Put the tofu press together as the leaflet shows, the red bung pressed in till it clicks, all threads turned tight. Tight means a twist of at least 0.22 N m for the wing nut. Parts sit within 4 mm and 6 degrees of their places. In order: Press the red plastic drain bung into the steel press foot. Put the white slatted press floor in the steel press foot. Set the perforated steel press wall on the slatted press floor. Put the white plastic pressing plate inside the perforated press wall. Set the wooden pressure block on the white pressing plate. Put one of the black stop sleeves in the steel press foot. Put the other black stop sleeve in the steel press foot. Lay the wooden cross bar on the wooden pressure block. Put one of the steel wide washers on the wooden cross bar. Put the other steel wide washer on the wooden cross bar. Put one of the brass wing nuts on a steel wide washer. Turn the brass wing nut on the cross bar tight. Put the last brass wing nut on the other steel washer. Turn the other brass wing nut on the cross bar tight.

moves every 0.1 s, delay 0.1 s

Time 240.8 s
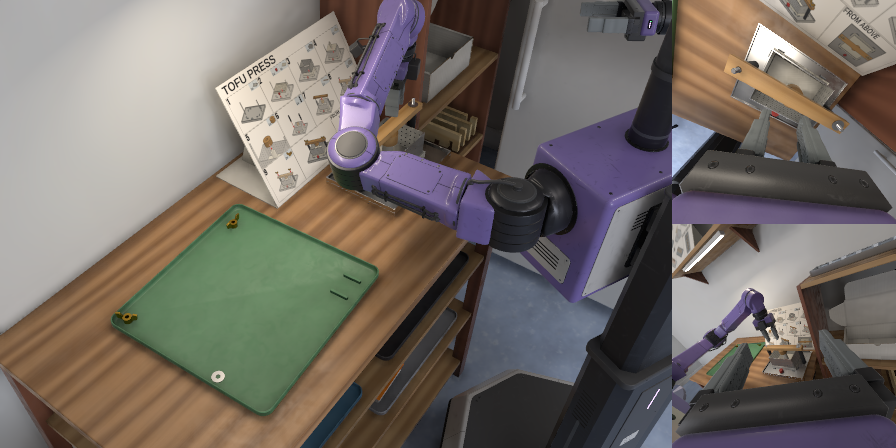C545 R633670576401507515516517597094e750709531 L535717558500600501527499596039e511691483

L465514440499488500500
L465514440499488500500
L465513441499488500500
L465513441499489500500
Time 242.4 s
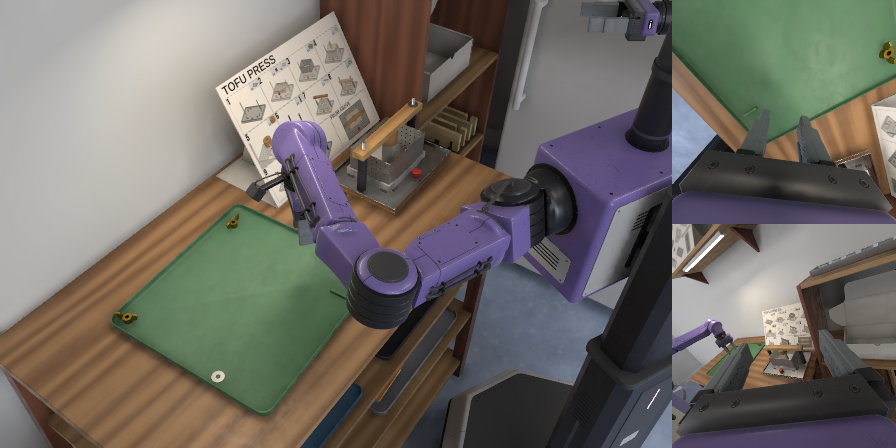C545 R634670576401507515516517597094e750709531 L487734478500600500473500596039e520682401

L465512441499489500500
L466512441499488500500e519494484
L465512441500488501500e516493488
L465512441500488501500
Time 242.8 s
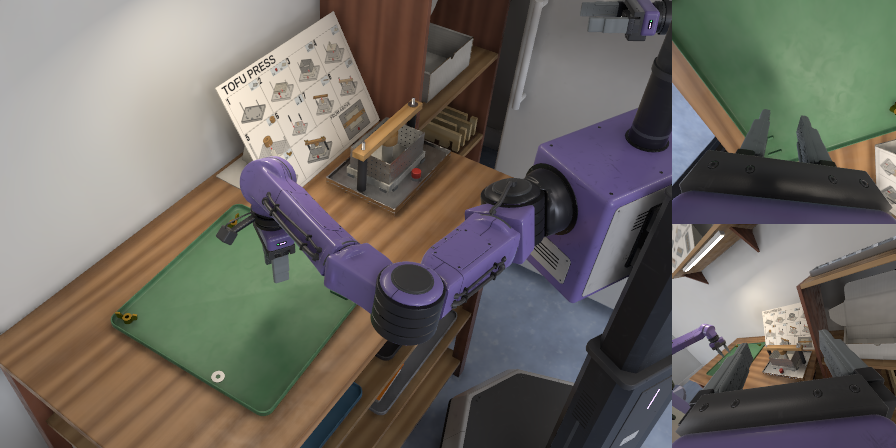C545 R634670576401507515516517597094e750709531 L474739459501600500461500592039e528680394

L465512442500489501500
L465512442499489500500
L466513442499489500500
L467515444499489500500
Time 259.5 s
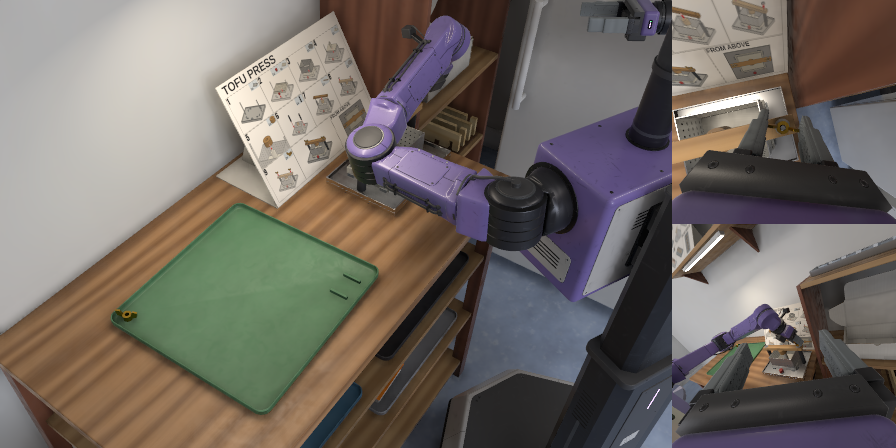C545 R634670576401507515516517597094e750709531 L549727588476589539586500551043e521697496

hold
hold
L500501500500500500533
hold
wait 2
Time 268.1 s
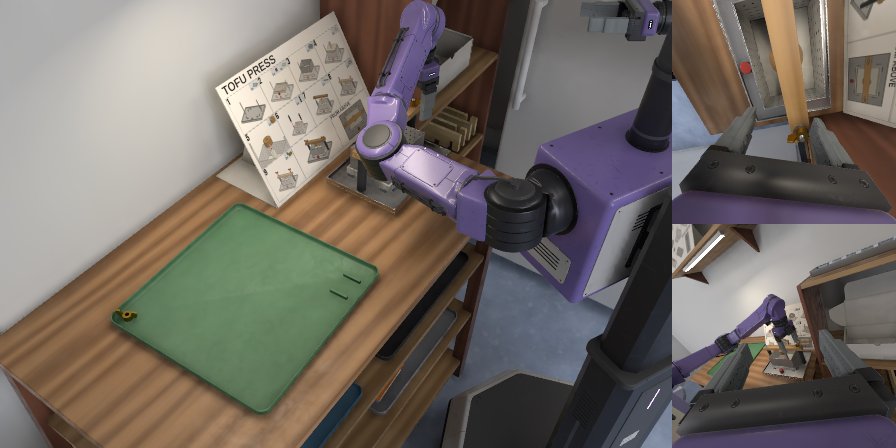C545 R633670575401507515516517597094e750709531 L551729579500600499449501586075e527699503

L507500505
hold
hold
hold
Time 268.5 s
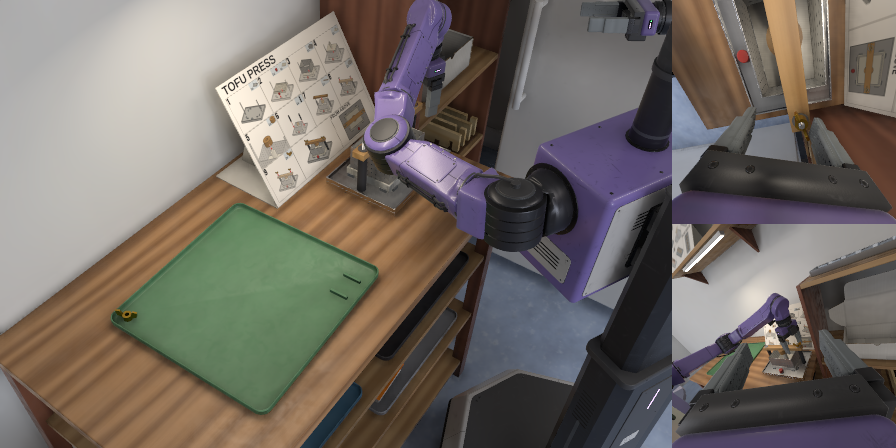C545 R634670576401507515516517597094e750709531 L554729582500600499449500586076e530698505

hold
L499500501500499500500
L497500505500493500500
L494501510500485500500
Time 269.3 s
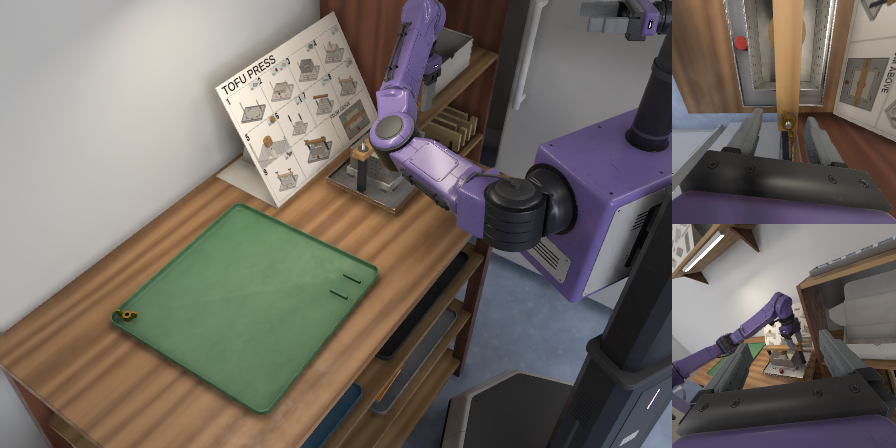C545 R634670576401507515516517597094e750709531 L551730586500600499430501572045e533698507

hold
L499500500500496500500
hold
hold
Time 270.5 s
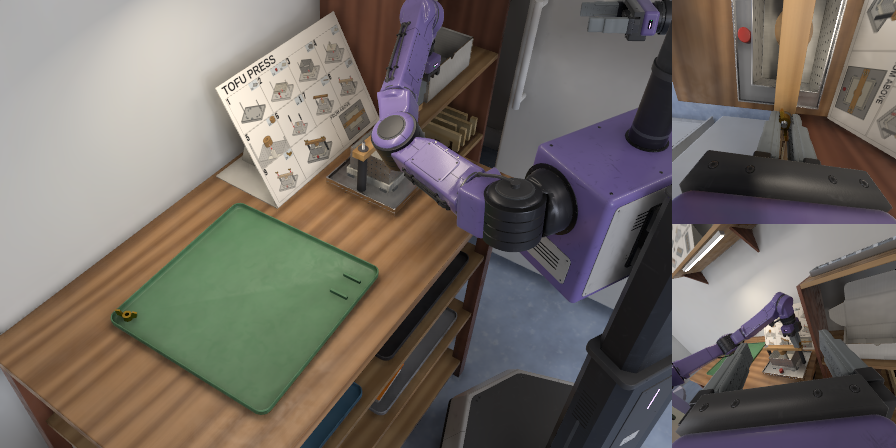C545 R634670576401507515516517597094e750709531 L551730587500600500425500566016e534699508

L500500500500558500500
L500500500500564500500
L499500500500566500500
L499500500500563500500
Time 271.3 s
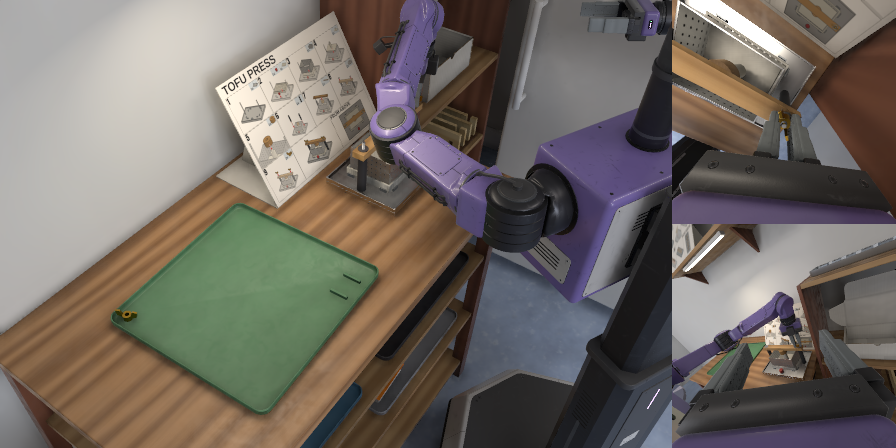C545 R634670575401507515516517597094e750709531 L551730587500600499528501596016e533694507

hold
L499500501501501500534
hold
hold
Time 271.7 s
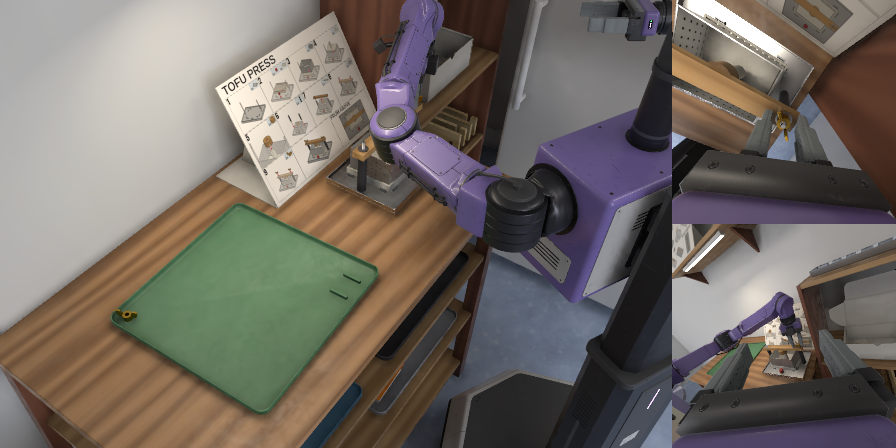C545 R634670576401507515516517597094e750709531 L550730587500600500529500596048e532694507

hold
hold
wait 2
L500483500500500501500
L499466499
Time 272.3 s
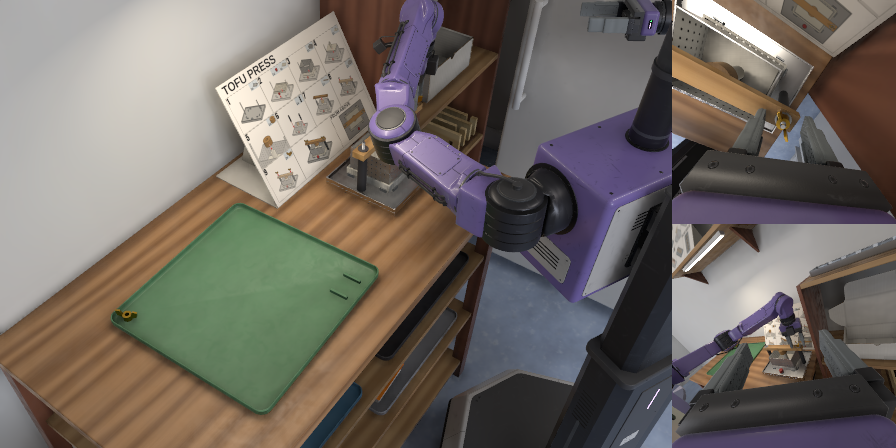C545 R634670576401507515516517597094e750709531 L550730587500600500530500596050e532694507

L495450495501501503500
L488448489501501505500
L474464477502501506500
L461487465502501506500
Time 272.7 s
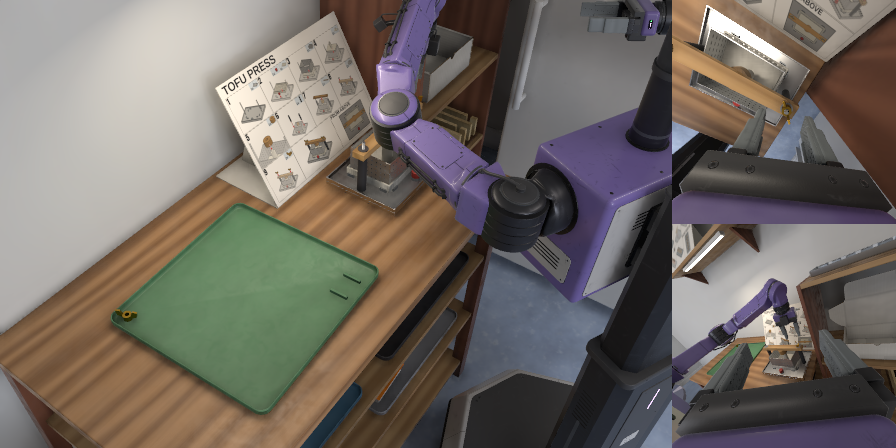C545 R634670576401507515516517597094e750709531 L548714585496600501530500595050e532685506

L451505456502501505500
L448513453501500505477e457514451
L448514453501500505500e462516449
L449514453501500505500
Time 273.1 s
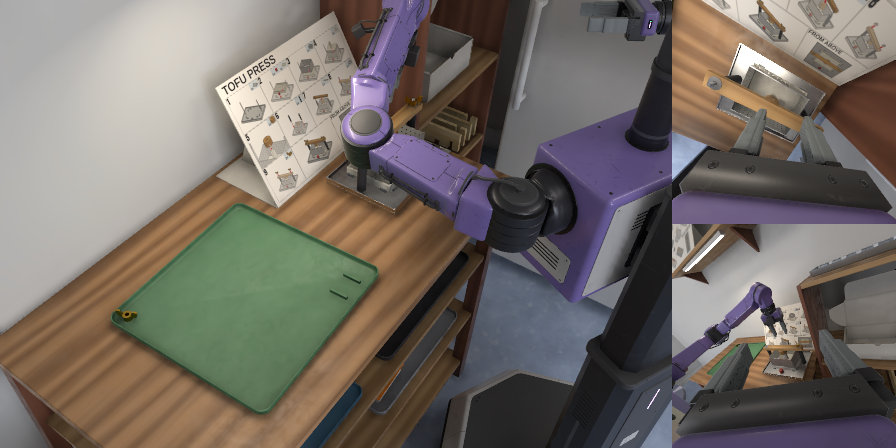C545 R633670576401507515516517597094e750709531 L532715571490599504531499595033e518685493

L449514453501501505500
L449515453501501505500
L448515452501501505500
L448515452501500506500
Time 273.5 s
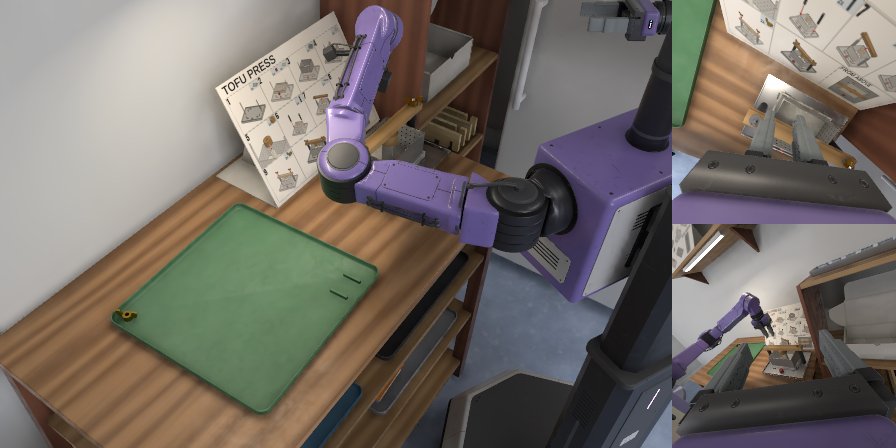C545 R634670576401507515516517597094e750709531 L515720555484598507532499595027e508690475

L449514453501500506500
L450514454501501506500
L449513454501501505500
L449514453501501505500
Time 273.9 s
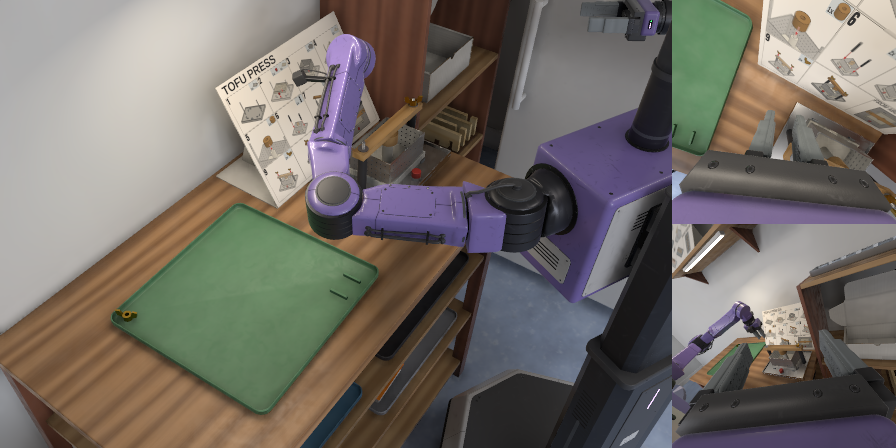C545 R634670576401507515516517597094e750709531 L497725539477597509533499595027e503692456

L449514453502500505500
L450513453502500506500
L449513453502500506500
L449513453502501506500
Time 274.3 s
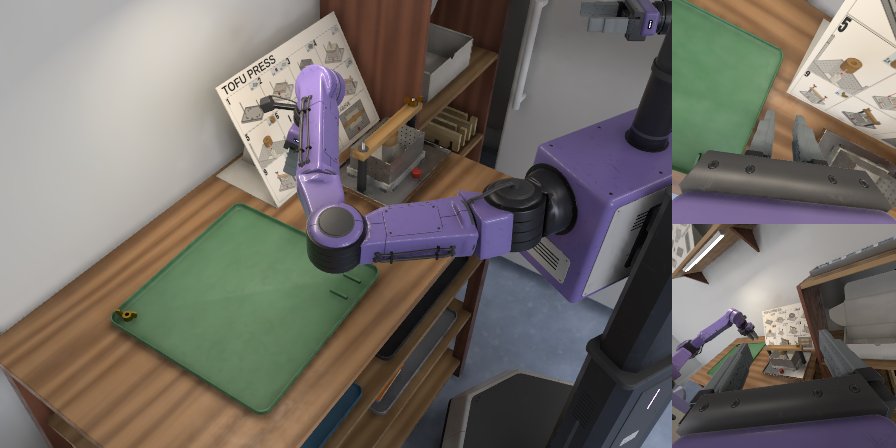C545 R633670576401507515516517597094e750709531 L479729523471595511533499594027e503692437

L449513454502501505500
L450513454502501505500
L450513454501500505500
L449513453502500506500
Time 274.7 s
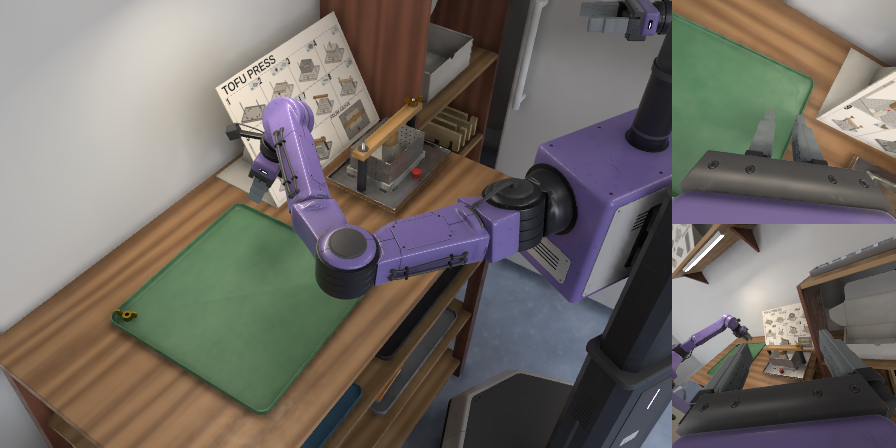C545 R634670576401507515516517597094e750709531 L462734508466593513535499594027e507690423

L449513453502500506500e514491475
L449513453502501506500e513490478
L450513453502501506500
L449513453502501506500
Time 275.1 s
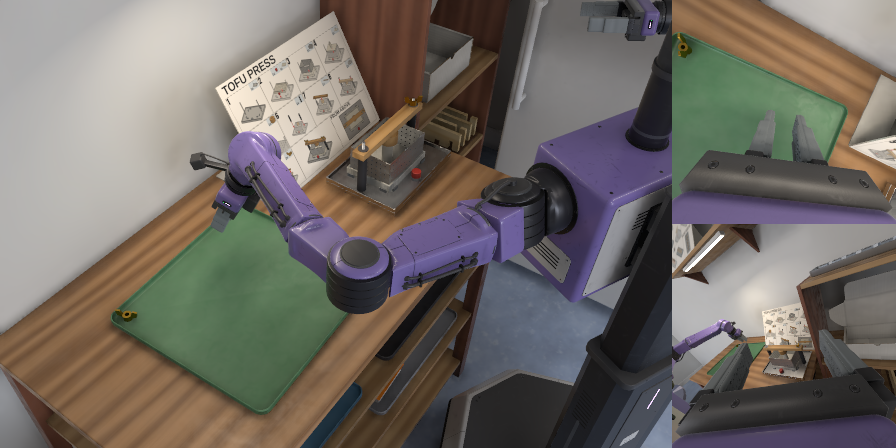C545 R634670575401507515516517597094e750709531 L444739492460590516535499594027e511687414

L449513454502500506500
L449513454502500506500
L450513453502500506500
L450513453502501506500
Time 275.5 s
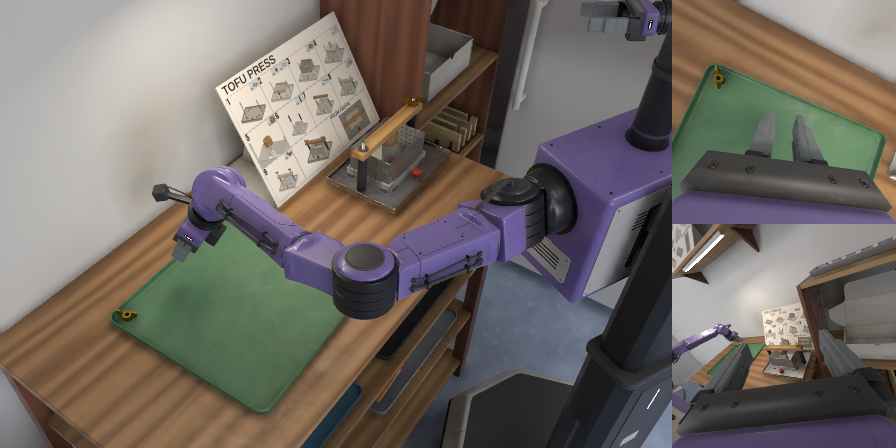C545 R634670576401507515516517597094e750709531 L426743476454587518536499593027e513687410

L450513453502501505500
L450512455502501505500
L454511459501500505500
L462510466501500505500
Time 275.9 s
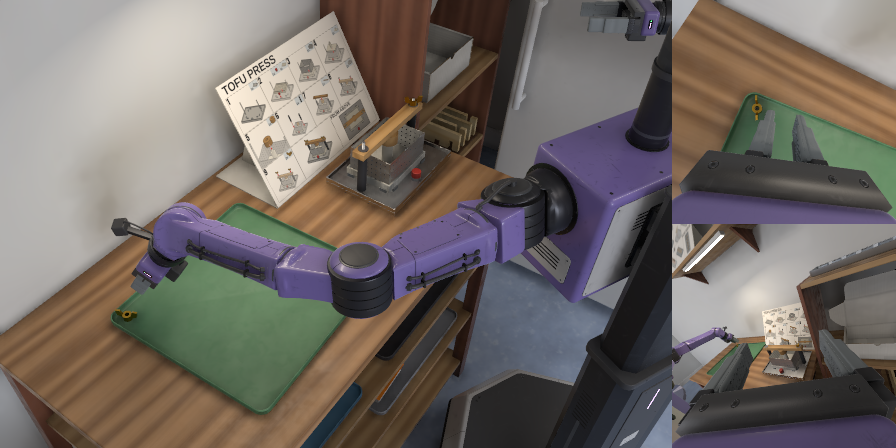C545 R634670575401507515516517597094e750709531 L409748460450584521537499593027e512689412

L476506478
L488502490
hold
hold
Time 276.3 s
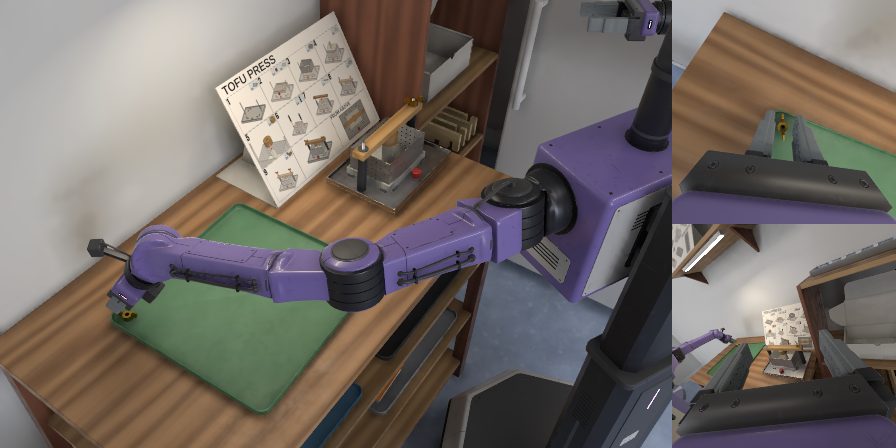C545 R633670575401507515516517597094e750709531 L401750453447582521537500593027e510691417

hold
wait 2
L499513503
L498525504
L498531504
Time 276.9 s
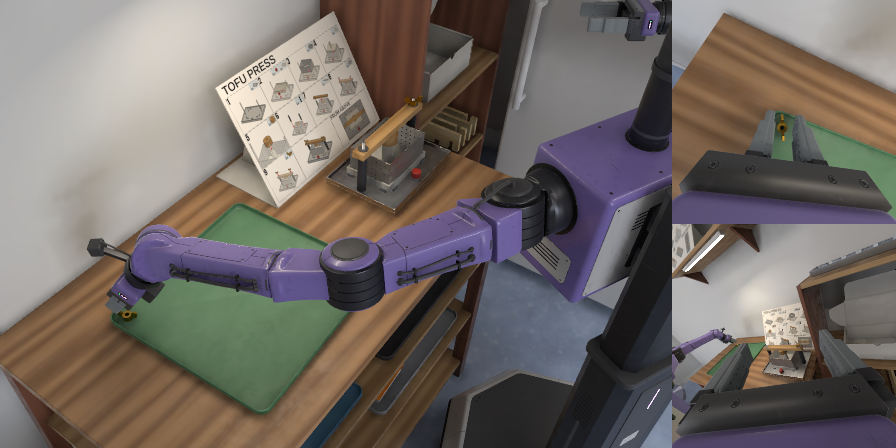C545 R634670575401507515516517597094e750709531 L401750453447582521537500593027e509691418

L498527502
L500517500
hold
hold
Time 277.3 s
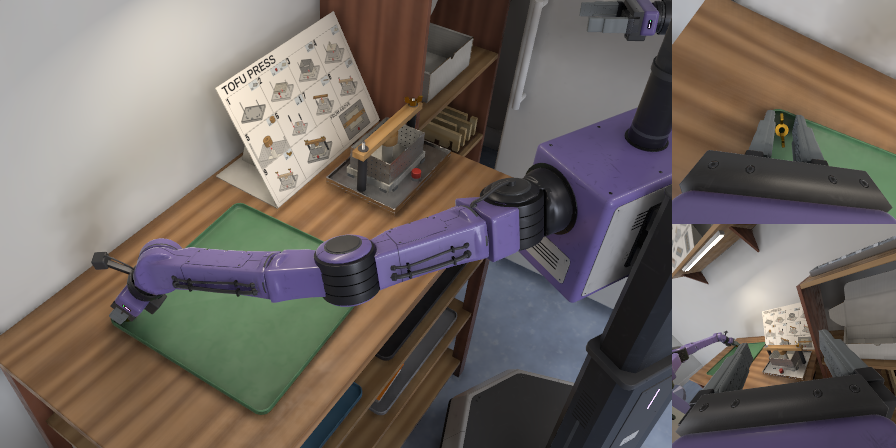C545 R633670576401507515516517597094e750709531 L400760454447582521537500593027e508693421

hold
hold
L499500500500499500473
hold
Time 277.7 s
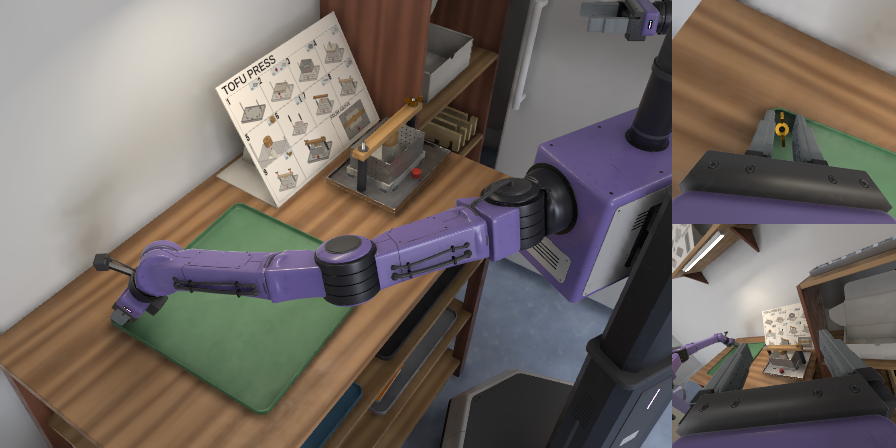C545 R633670576401507515516517597094e750709531 L400760454447582521537500593027e508693421

hold
hold
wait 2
L501483500500501500500
L503468502500502500500
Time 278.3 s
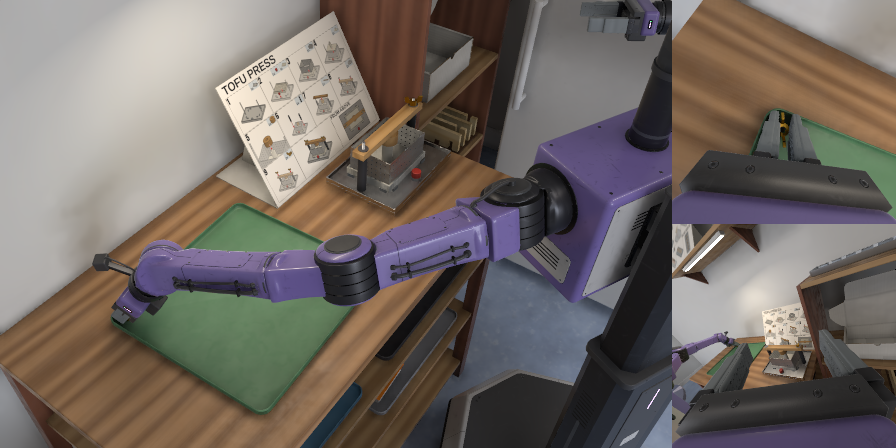C545 R633670576401507515516517597094e750709531 L400760454447582521536500593017e508693421

L513458510500504500500
L526461521500506500500
Re500499500 L539469531500508500500e516484471
L547476538500509500500
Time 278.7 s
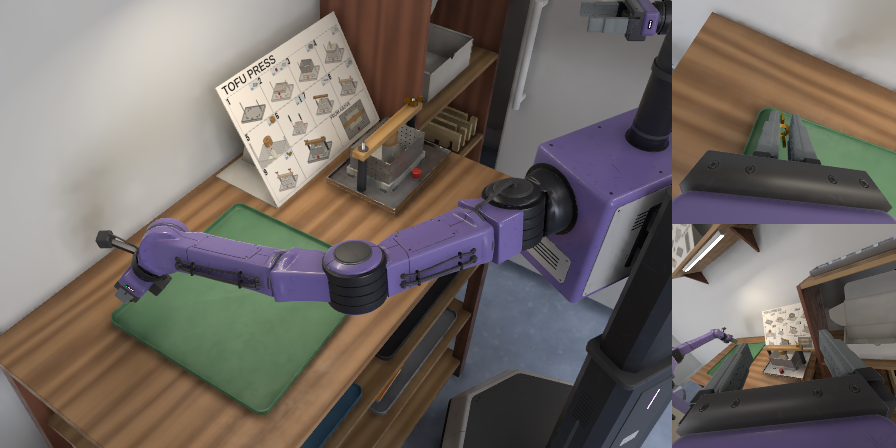C545 R633670575401507515516517597094e750709531 L407746460448582524541500591017e512689413

L551482541500509500500
L553483543500509500500
L554484543500509499500
L554484544500509499500
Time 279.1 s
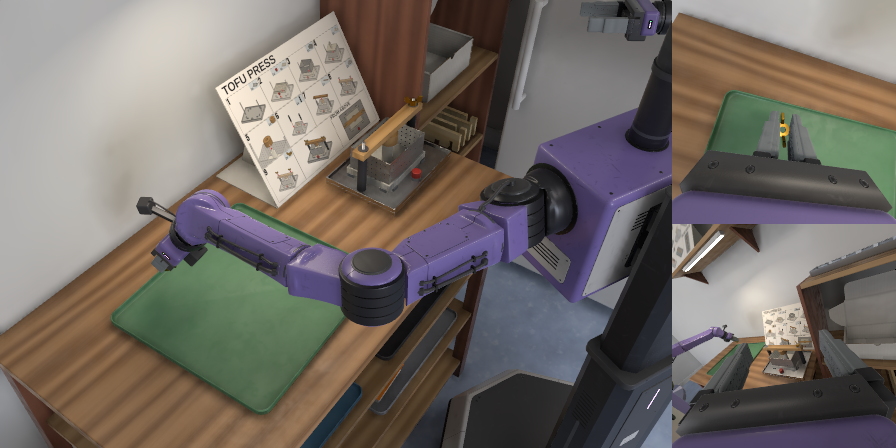C545 R633670576401507515516517597094e750709531 L422741472449581528549501587017e516685406

L554485544500509499500
L554485544501508499500e505493495
L554485543501508499500
L554485543500509499500
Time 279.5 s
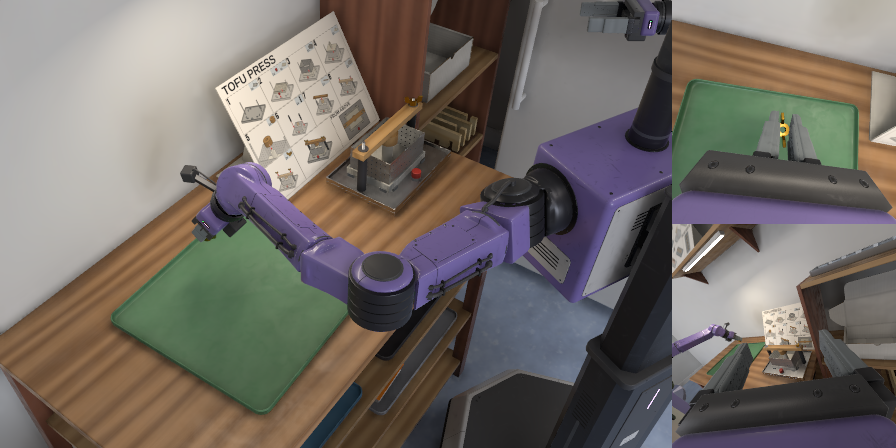C545 R633670576401507515516517597094e750709531 L441735486452581533558500582017e519684403

L554484543500509499500
L554484543500509499500
L554484543500509499500
L554484543500509500500
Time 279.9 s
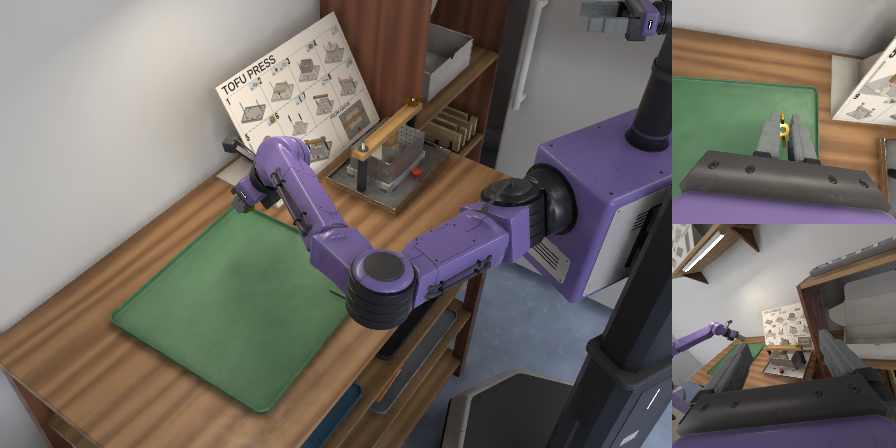C545 R633670576401507515516517597094e750709531 L459730500456582538566500576017e519683403

L554484543500509500500
L553484543500508500500
L553484542500508500500
L553484542500508500500
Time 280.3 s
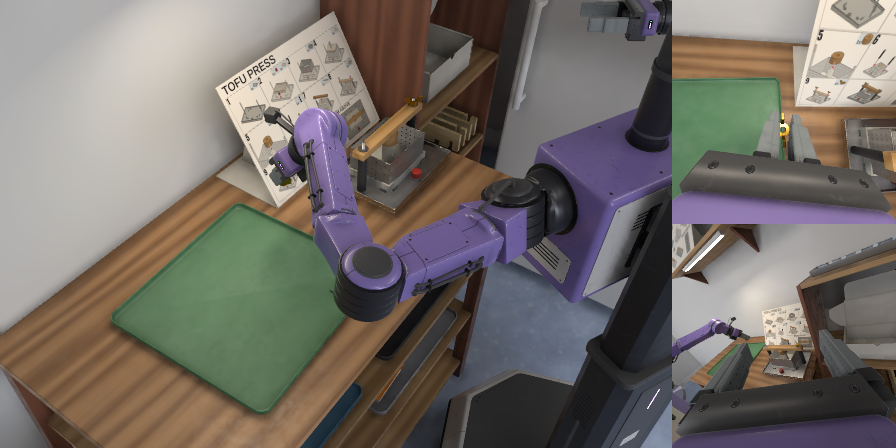C545 R634670576401507515516517597094e750709531 L477724515460582542573500569017e515685409

L553484542500509500500
L554484542500509500500
L553484542500509499500
Re500501500 L554485542500509499500e483512551
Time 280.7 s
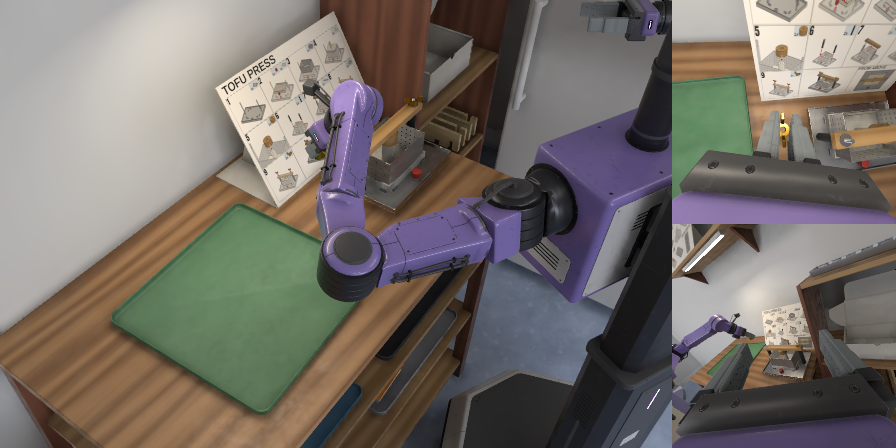C545 R634670576401507515516517597094e750709531 L496719529465582545579501561017e508689420

L553487542500508500500e486514556
L551493540500508500500
L539507531501506500500
L525520519
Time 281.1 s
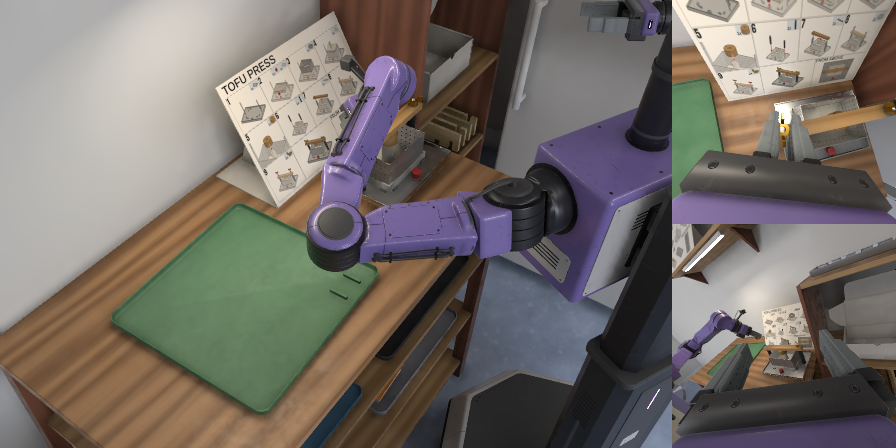C545 R634670576401507515516517597094e750709531 L515715544470582549585501552017e503694442

L512520508
L504512502500501500500
hold
hold
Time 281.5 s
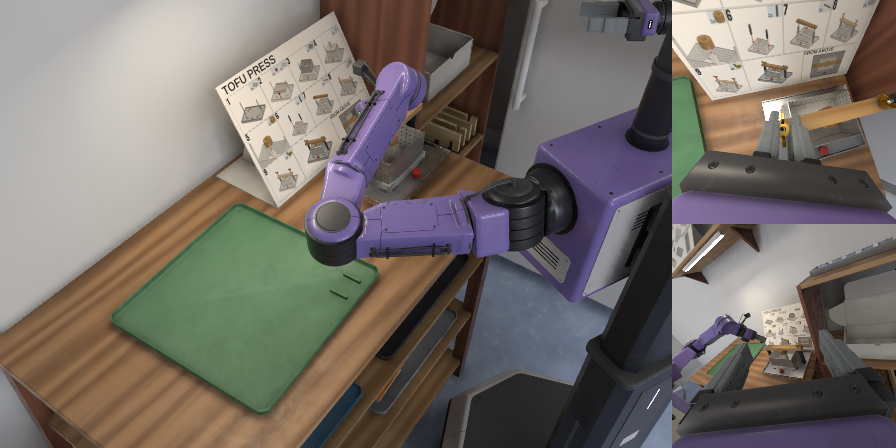C545 R633670575401507515516517597094e750709531 L518721546470582549586500551017e503695444

hold
hold
L500505500
L499509501501500499500
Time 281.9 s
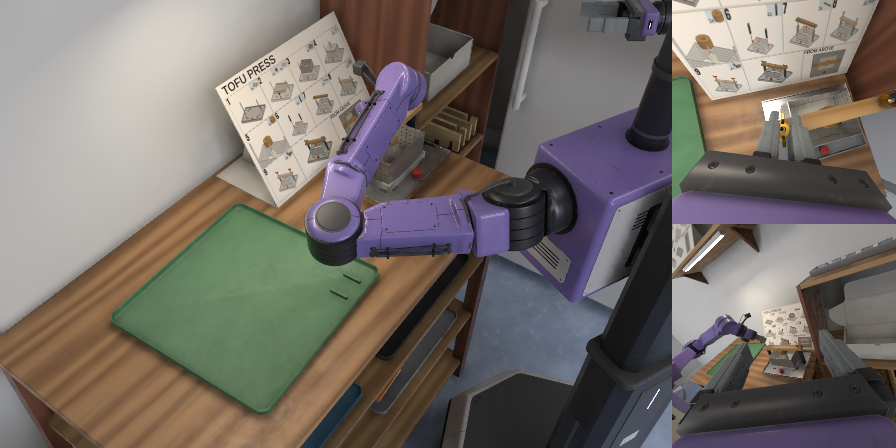C545 R634670576401507515516517597094e750709531 L518721546471582549586500551017e503695444

L500512501
L500510500
L500507500
hold
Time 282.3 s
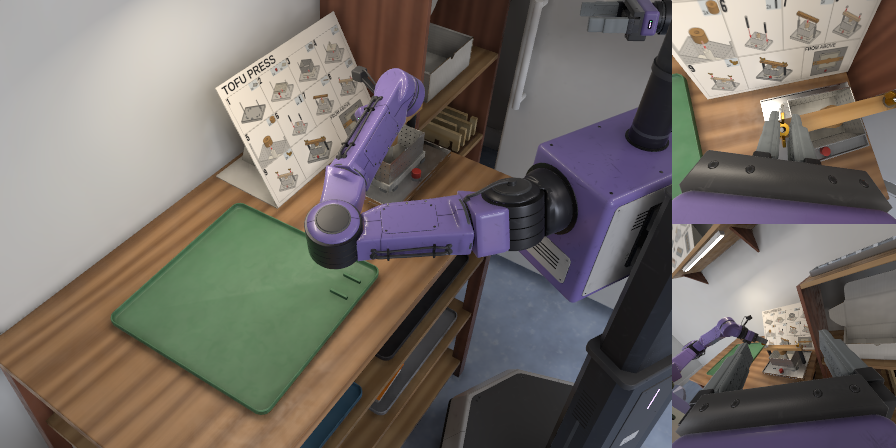C545 R634670576401507515516517597094e750709531 L518725547471582550586499551017e503696443

hold
hold
L500505500
L500509500
L500509500
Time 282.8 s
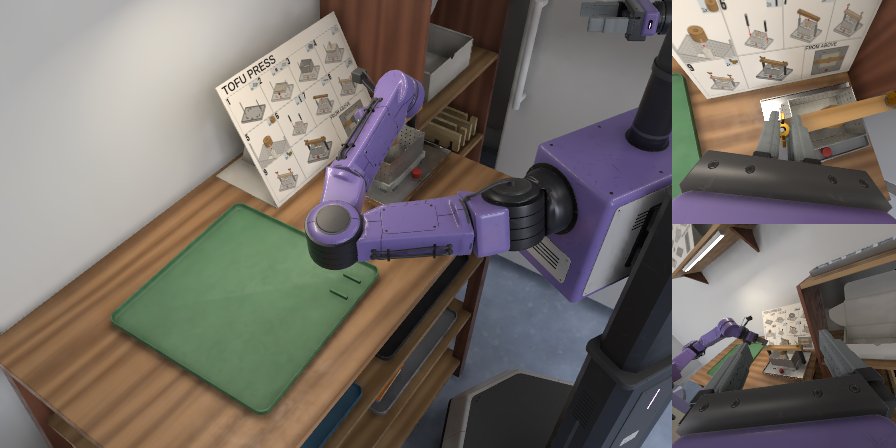C545 R634670576401507515516517597094e750709531 L518725547471582550586499551017e503696443

hold
L500502500
hold
hold
L500501500500500500540
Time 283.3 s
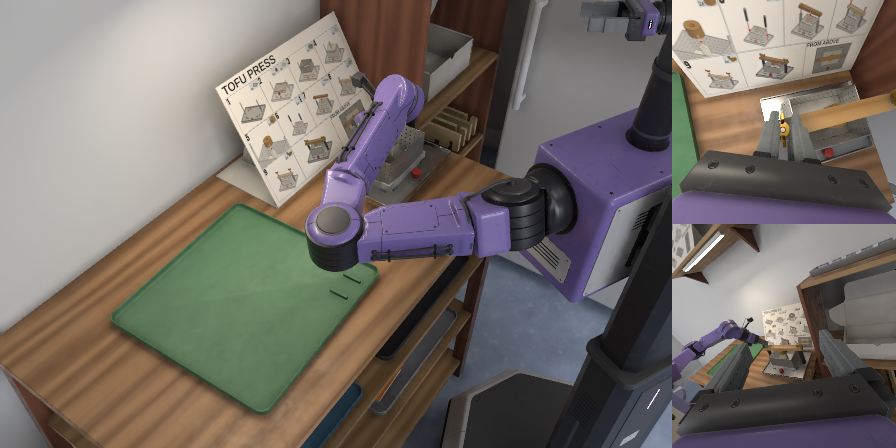C545 R634670575401507515516517597094e750709531 L518727547471582550586499551017e503697443

L500501500500500500540
L500500500500500500540
L500500500500500500519
hold
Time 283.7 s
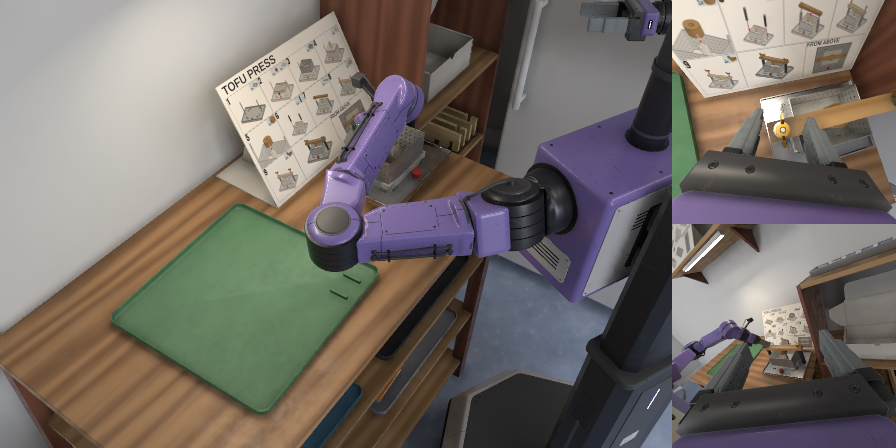C545 R633670576401507515516517597094e750709531 L518728547471582550586499551065e503697443

hold
L499500499497500498500
L498500497491500495500
L496500495486500492500
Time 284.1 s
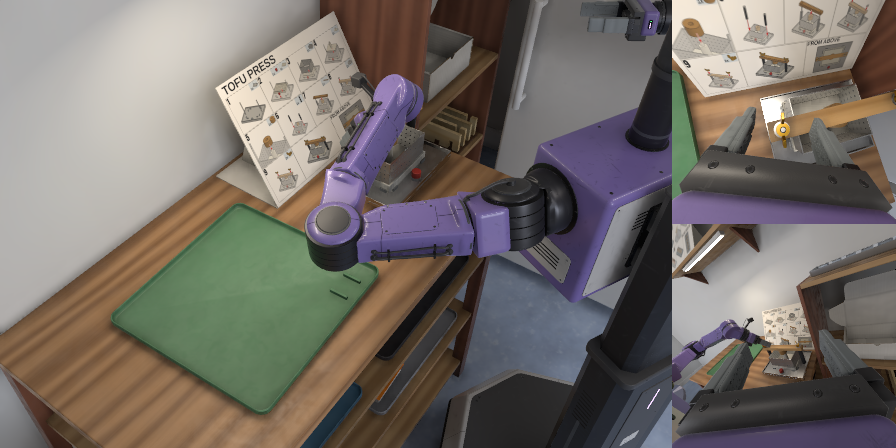C545 R634670576401507515516517597094e750709531 L518728547472583548586499551076e503697443

L496500494483500490500
L496501494482500489500
L497501494482500489500
L497502494482500489500
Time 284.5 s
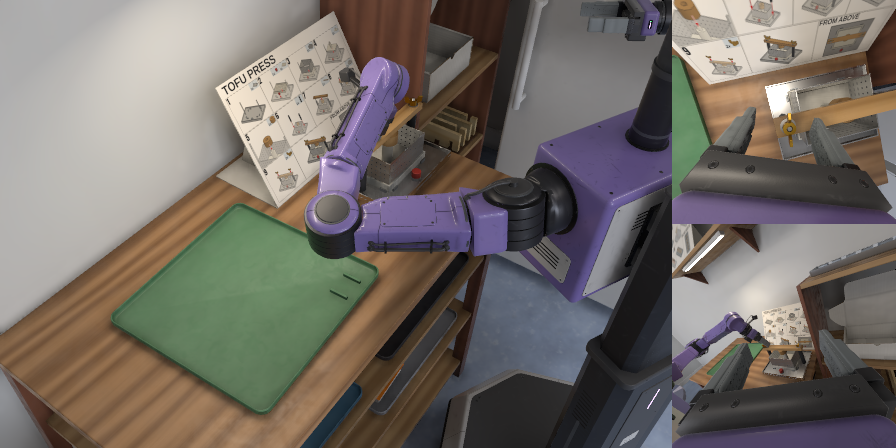C545 R634670576401507515516517597094e750709531 L516728545482593531586500551076e503696448

L497502494483500490500
L496502494483500490500
L496502494482500490500
L499501490485500491500
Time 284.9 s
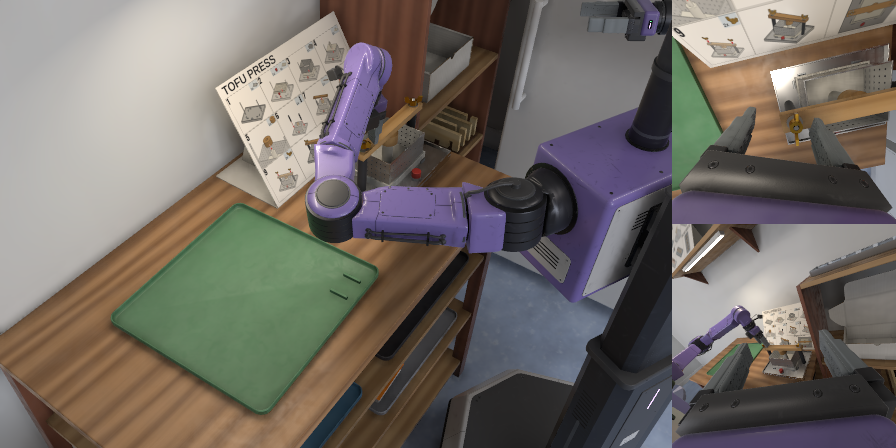C545 R634670576401507515516517597094e750709531 L515729543494599511586500551076e503693455

L505501483
L504500477e498501483
Re500502501 L496500474e498503477
L486500479
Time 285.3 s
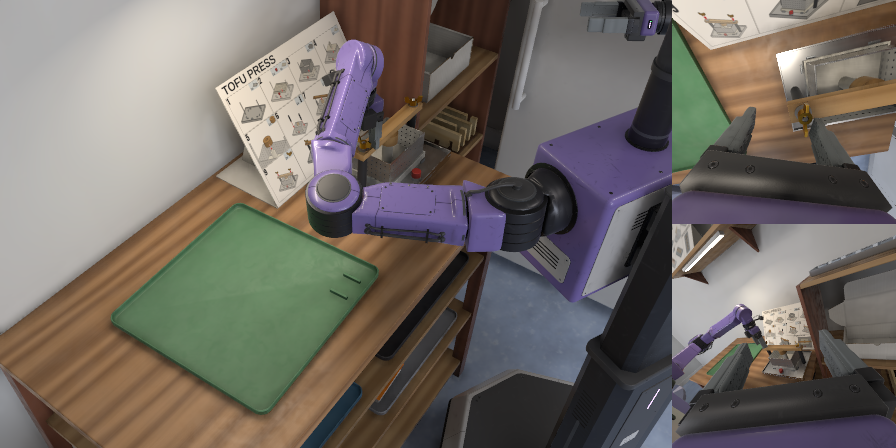C545 R634670576401507515516517597094e750710531 L515729536500600501586500551076e503692454

L477500489
L475500501
L476500512
L479500522
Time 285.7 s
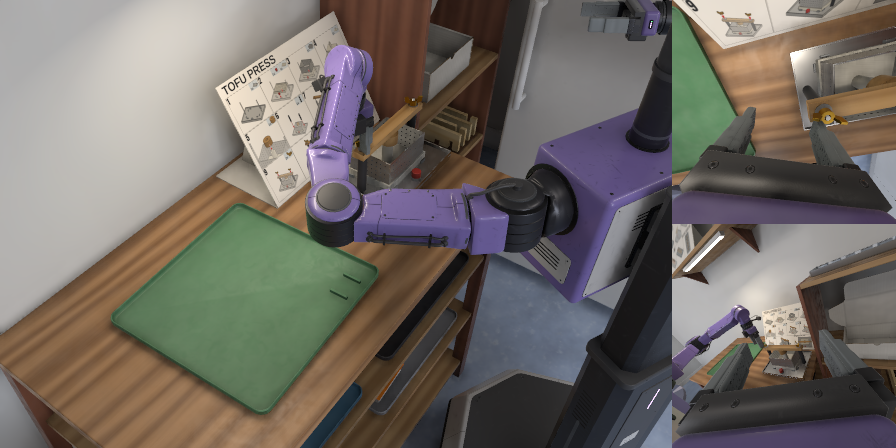C545 R634670575401507515516517597094e750710531 L508729534500600500586499551076e503692452

L485501529
L495500529
L508499526
L519499516
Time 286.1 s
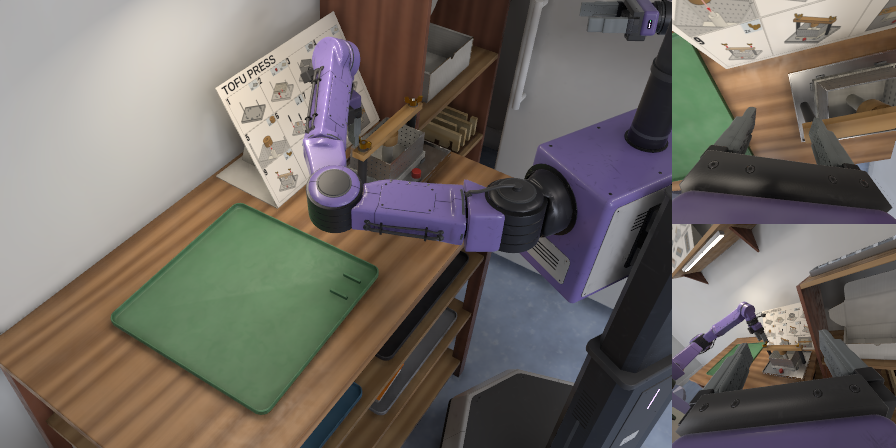C545 R633670576401507515516517597094e750710531 L505729542501600500586499551076e503691459

L525500504
L525500492
L523500482
L517500475
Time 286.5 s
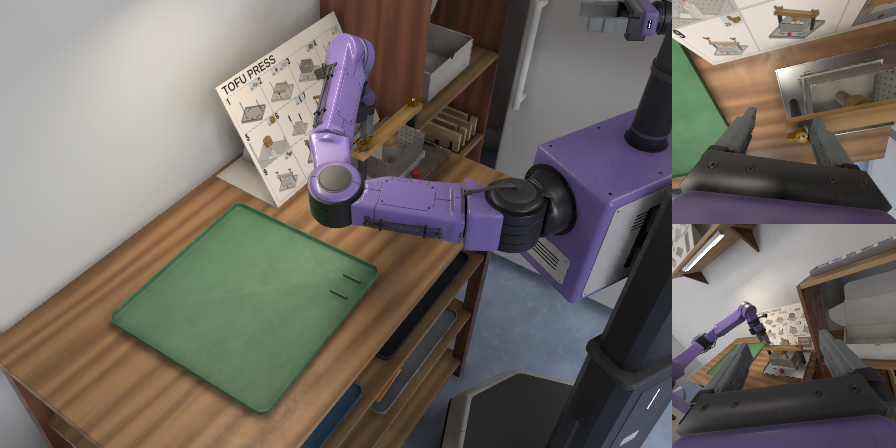C545 R633670576401507515516517597094e750710531 L512729544500600500586500551076e504691462

L510499471
L498499473
L486500478
L478501489e500501488
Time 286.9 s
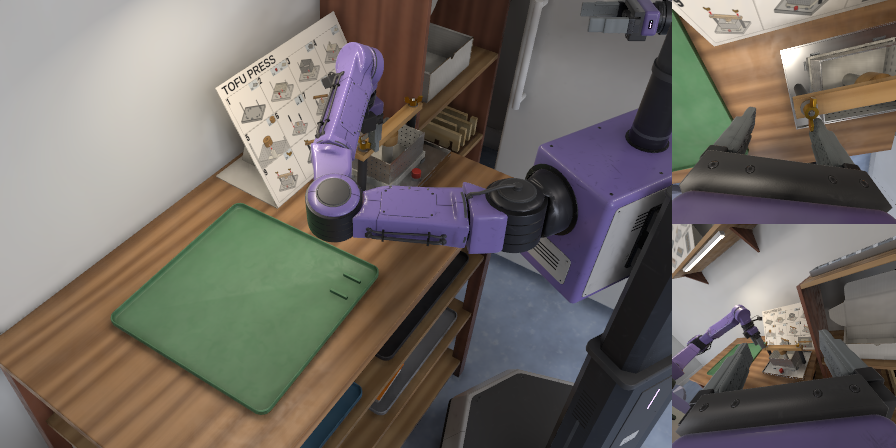C545 R634670575401507515516517597094e750710531 L515729535500600501586500551076e503692454

L475501502e500501500
L476500513e501502515
L478500522e501499522
L486501528e502498525
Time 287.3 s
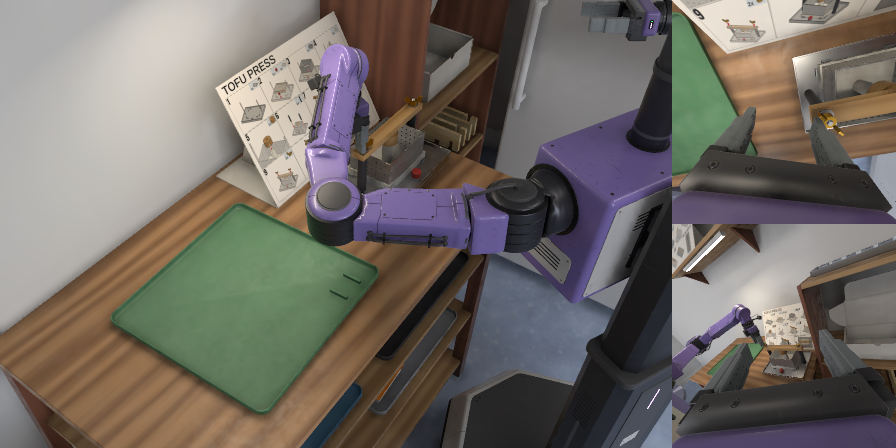C545 R634669575401507515516517597094e750709531 L507729535501600500586499551076e503692452

L496500529e504500527
L509500524
L520499517
L524500505
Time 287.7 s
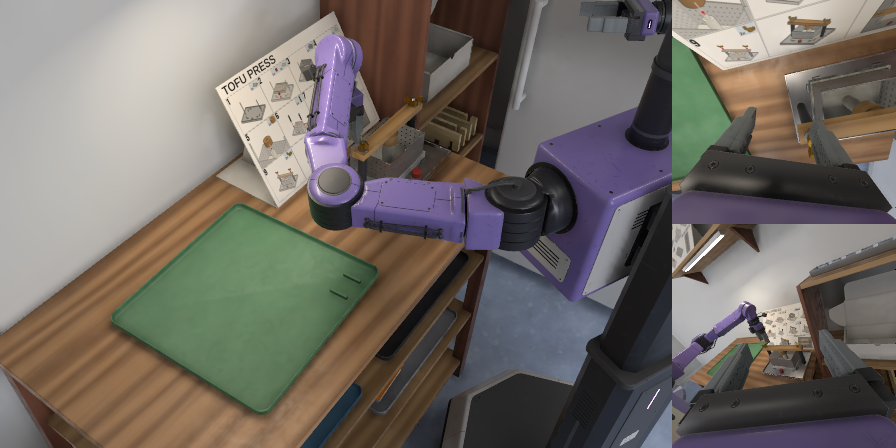C545 R633670576401507515516517597094e750709531 L506729544500600500586500551075e504692461

L524500494
L522500482
L519499474
L511499471
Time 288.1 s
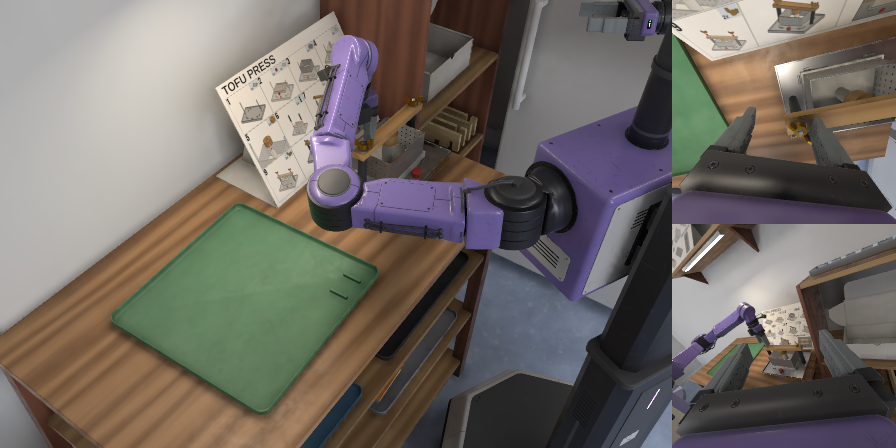C545 R633670576401507515516517597094e750709531 L514729542500600500586500551076e504692461

L498499473
L485500480
L476501489
L474501501
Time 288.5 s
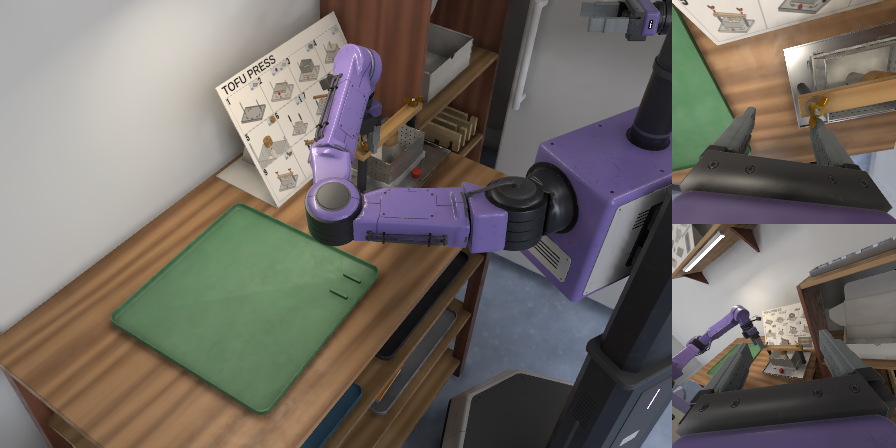C545 R634670576401507515516517597094e750709531 L513729534500600501586499551077e503692453

L476500512
L479500522
L485501529
L495501529
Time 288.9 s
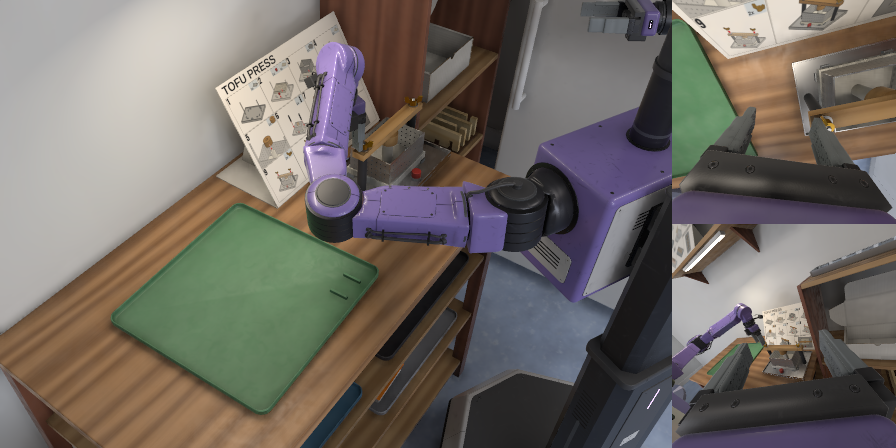C545 R633670575401507515516517597094e750709531 L506729537501600500586499551076e503692454

L508499525
L519499515
L524499504
L525499493e499505494
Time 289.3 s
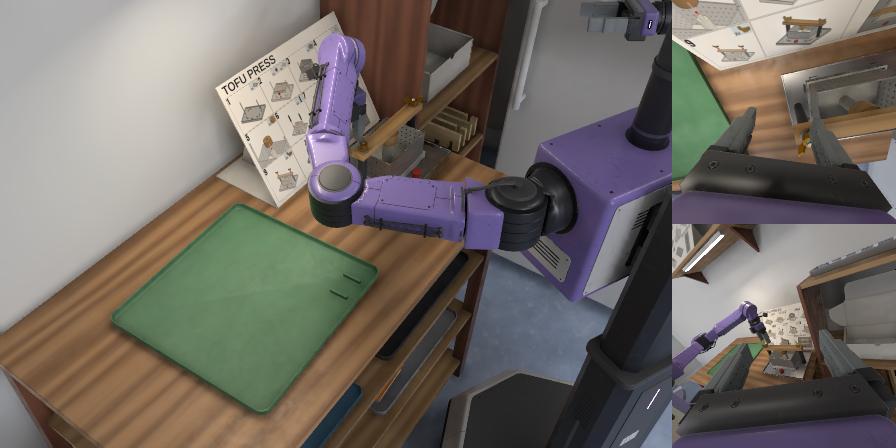C545 R633670575401507515516517597094e750709531 L509729545500600500586500551075e504691463

L524500483e498506487
L518500475
L510499471
L498499472
